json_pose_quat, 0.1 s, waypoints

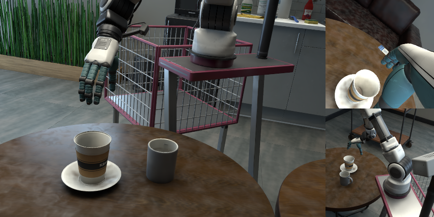R 457 -594 849, 5 -4 -100, 74 -67 6, 96, tips 16 -16 121, 21 110 122, 4 110 123, -12 111 119. Camera 1170 -877 1117, -78 51 -36, 51 85 9
{"arm": {"position": [0.457, -0.594, 0.849], "rotation": [0.028, 0.913, 0.407, 0.013], "gripper": 0.096, "thumb": [0.016, -0.016, 0.121], "index": [0.021, 0.110, 0.122], "middle": [0.004, 0.110, 0.123], "ring": [-0.012, 0.111, 0.119]}}

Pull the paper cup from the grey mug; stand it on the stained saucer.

{"done": true}
